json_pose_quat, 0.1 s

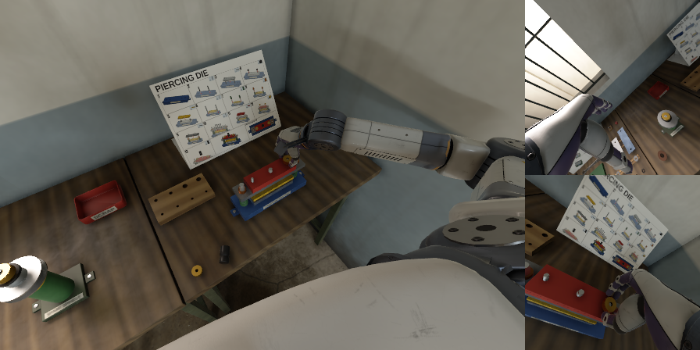R 501 -284 992, 2 0 -100, 100 4 2, 30, tips 15 24 124, 24 68 126, 6 70 125, -10 42 57, -22 41 52. L 357 514 1380, 0 0 -100, -100 0 0, 96, tips 15 12 123, 21 -106 124, 4 -106 125, -13 -107 122, -28 -104 102. Base. Head -24 53. Camera 117 -30 1515, 55 -24 -80, -41 -91 0
{"right": {"position": [0.501, -0.284, 0.992], "rotation": [0.007, 0.693, 0.721, 0.009], "gripper": 0.030, "thumb": [0.015, 0.024, 0.124], "index": [0.024, 0.068, 0.126], "middle": [0.006, 0.070, 0.125], "ring": [-0.010, 0.042, 0.057], "little": [-0.022, 0.041, 0.052]}, "left": {"position": [0.357, 0.514, 1.380], "rotation": [0.000, -0.707, 0.707, 0.000], "gripper": 0.096, "thumb": [0.015, 0.012, 0.123], "index": [0.021, -0.106, 0.124], "middle": [0.004, -0.106, 0.125], "ring": [-0.013, -0.107, 0.122], "little": [-0.028, -0.104, 0.102]}, "base": [0.000, 0.000, 0.000], "head": [-0.420, 0.929]}

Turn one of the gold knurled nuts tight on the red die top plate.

{"right": {"position": [0.501, -0.285, 0.993], "rotation": [0.007, 0.529, 0.848, 0.010], "gripper": 0.031, "thumb": [0.015, 0.023, 0.124], "index": [0.024, 0.070, 0.126], "middle": [0.006, 0.071, 0.125], "ring": [-0.010, 0.041, 0.062], "little": [-0.021, 0.039, 0.056]}}
